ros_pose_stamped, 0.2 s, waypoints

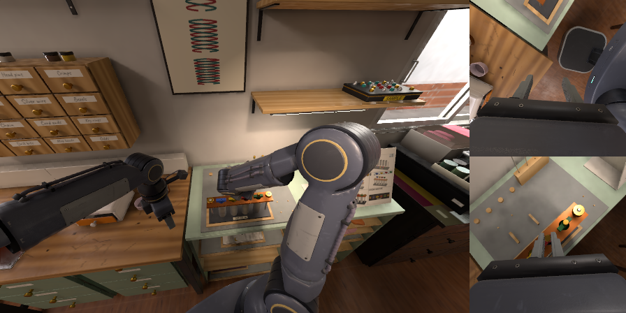R 407 -295 183, 27 -50 -82, -88 -48 0, 12. L 404 19 243, 0 0 -100, -99 -14 0, 60. Base. Camera 48 -42 737, 68 -37 -63, -48 -88 0
right_pose: {position: {x: 0.4067, y: -0.2954, z: 0.1831}, orientation: {x: 0.821, y: -0.488, z: 0.254, w: 0.152}}
right_gripper: {position: 0.0125}
left_pose: {position: {x: 0.4035, y: 0.0186, z: 0.2435}, orientation: {x: -0.756, y: 0.655, z: 0.003, w: 0.000}}
left_gripper: {position: 0.0600}
base: {forward: 0.0000, left: 0.0000, turn_left: 0.000}

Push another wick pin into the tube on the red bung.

right_pose: {position: {x: 0.4059, y: -0.2947, z: 0.1651}, orientation: {x: 0.821, y: -0.488, z: 0.254, w: 0.151}}
right_gripper: {position: 0.0087}
left_pose: {position: {x: 0.4033, y: 0.0186, z: 0.2435}, orientation: {x: -0.756, y: 0.655, z: 0.003, w: 0.000}}
base: {forward: 0.0000, left: -0.0001, turn_left: 0.000}
